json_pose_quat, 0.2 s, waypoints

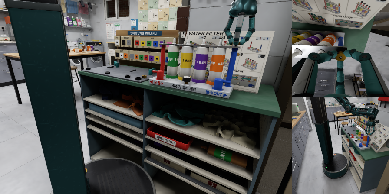R 557 -132 977, -1 0 -100, 10 -100 0, 21, tips 0 -18 151, 16 9 152, -17 10 152. Base. Camera -57 -603 983, 39 85 -35, 91 -41 2
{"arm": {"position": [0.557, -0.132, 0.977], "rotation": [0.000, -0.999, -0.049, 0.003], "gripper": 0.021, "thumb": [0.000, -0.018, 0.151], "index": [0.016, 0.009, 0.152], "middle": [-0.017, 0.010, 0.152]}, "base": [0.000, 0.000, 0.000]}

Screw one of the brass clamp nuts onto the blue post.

{"arm": {"position": [0.558, -0.132, 0.978], "rotation": [-0.005, -0.990, 0.140, 0.000], "gripper": 0.006, "thumb": [0.000, -0.004, 0.144], "index": [-0.006, -0.003, 0.138], "middle": [0.006, -0.004, 0.138]}}
